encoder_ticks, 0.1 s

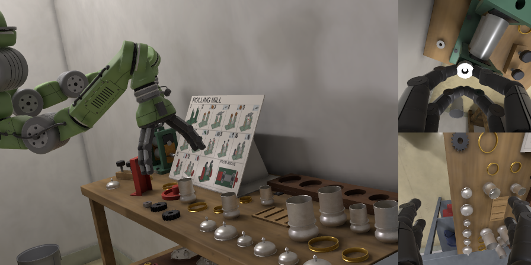R joints 45 -25 94 55 120 148 74, 380 -499 184, 14 -15 -98, 99 1 14, 126, tips 18 -74 147, 18 74 147, -18 74 147, -18 -74 147. L joints -1 47 42 16 46 -137 73, 667 211 172, -5 10 -99, -93 -38 1, 16, tips 18 16 145, 18 -16 146, -18 -5 145, -18 4 145. Torso joints 697. Base. Camera -134 -1593 430, 47 87 -16, 85 -50 -17
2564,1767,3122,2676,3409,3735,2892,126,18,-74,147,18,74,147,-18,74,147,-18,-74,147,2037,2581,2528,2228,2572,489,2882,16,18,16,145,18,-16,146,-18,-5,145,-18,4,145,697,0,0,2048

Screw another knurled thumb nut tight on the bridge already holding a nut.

2565,1767,3122,2676,3409,3735,2891,126,18,-74,147,18,74,147,-18,74,147,-18,-74,147,2034,2558,2511,2302,2569,482,2643,1,18,-17,126,18,30,113,-18,37,109,-18,-38,108,697,0,0,2048
